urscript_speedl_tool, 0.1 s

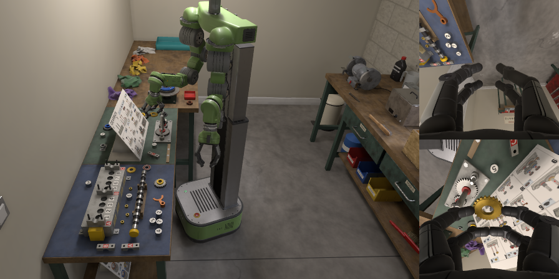R -301 992 1632, -19 96 20, -74 0 -67, 42, tips 19 -30 132, 18 27 130, -18 7 125, -18 -7 124. L 30 897 1069, -4 93 -38, 99 0 -10, 23, tips 19 19 147, 18 -20 146, -18 -20 147, -18 20 147. Base. Camera 2023, 3 58 81, 100 -5 0

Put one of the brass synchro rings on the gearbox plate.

speedl(in_tool([0.008, 0.006, -0.002, 0.00, 0.00, 0.00]), a=5) # right
rq_move(200) # right
set_thumb([0.000, 0.000, 0.000]) # right
set_index([0.000, 0.000, 0.000]) # right
set_middle([0.000, 0.000, 0.000]) # right
set_ring([0.000, 0.000, 0.000]) # right
speedl(in_tool([-0.008, 0.002, 0.009, 0.00, 0.00, 0.00]), a=5) # left
rq_move(209) # left
set_thumb([0.000, 0.000, 0.000]) # left
set_index([0.000, 0.000, 0.000]) # left
set_middle([0.000, 0.000, 0.000]) # left
set_ring([0.000, 0.000, 0.000]) # left
set_base([-0.057, -0.242, -0.36])
